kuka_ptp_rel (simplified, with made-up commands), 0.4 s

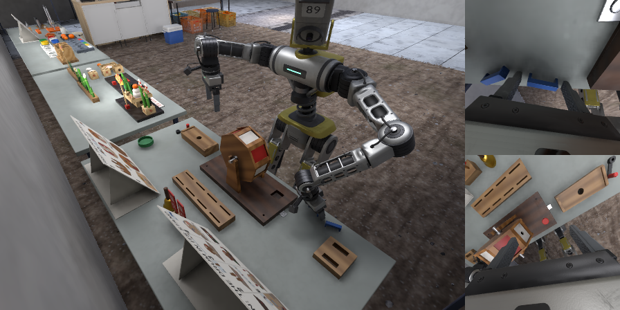R joints 103 35 -83 97 102 -103 -96, 439 -130 332, 0 0 -100, -34 -94 0, 104. L joints 77 59 -114 97 89 -78 -156, 317 343 16, -39 11 -91, -26 -97 0, 80. Torso joints 440. Base. Camera 953 629 800, -49 -60 -63, -77 64 -1

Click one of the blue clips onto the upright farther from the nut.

L: GRIP(15.2)
